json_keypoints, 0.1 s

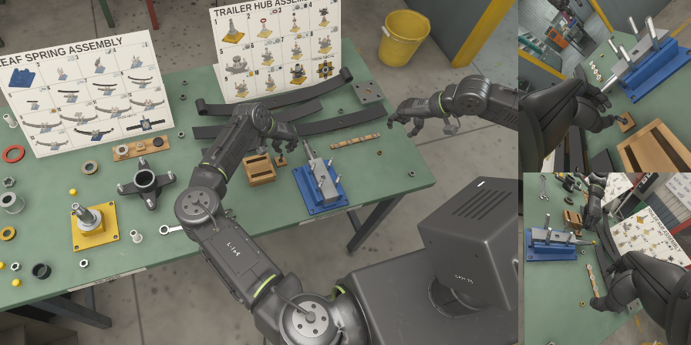R 474 -232 188, -4 1 -100, 74 68 -2, 26, tips 13 12 104, 13 66 105, 6 36 62, -8 34 55, -18 33 50. L 569 56 72, 0 -1 -100, 0 100 -1, 12, tips 13 -30 103, 20 -54 105, 5 -54 104, -8 -34 54, -18 -33 49. Base. Camera 41 324 988, 45 -17 -88, -30 -95 3
{"right": {"points": [478.7, -234.1, 307.8, 456.9, -248.2, 188.4, 491.1, -216.8, 187.5], "thumb": [12.8, 12.2, 104.3], "index": [12.9, 66.3, 105.2], "middle": [5.7, 36.2, 62.0], "ring": [-7.9, 33.7, 55.1], "little": [-18.3, 33.0, 49.5]}, "left": {"points": [569.3, 57.0, 192.0, 569.4, 71.9, 71.9, 569.3, 40.0, 72.2], "thumb": [13.3, -29.6, 102.9], "index": [19.6, -53.8, 104.7], "middle": [5.0, -54.3, 104.3], "ring": [-8.2, -33.6, 54.5], "little": [-17.9, -32.6, 49.5]}, "base": [0.0, 0.0, 0.000]}

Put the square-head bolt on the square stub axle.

{"right": {"points": [463.1, -278.9, 334.1, 442.0, -291.0, 214.3, 481.3, -266.4, 213.9], "thumb": [12.7, 12.2, 104.4], "index": [12.8, 66.1, 105.1], "middle": [5.7, 36.2, 62.1], "ring": [-7.9, 33.8, 54.4], "little": [-18.2, 33.0, 49.6]}, "left": {"points": [568.8, 56.0, 187.1, 568.6, 76.9, 67.1, 568.5, 35.0, 67.1], "thumb": [12.2, -22.0, 104.9], "index": [20.1, -56.8, 105.4], "middle": [5.0, -57.1, 105.0], "ring": [-8.1, -34.0, 55.3], "little": [-17.8, -32.8, 50.5]}, "base": [0.0, 0.1, 0.000]}
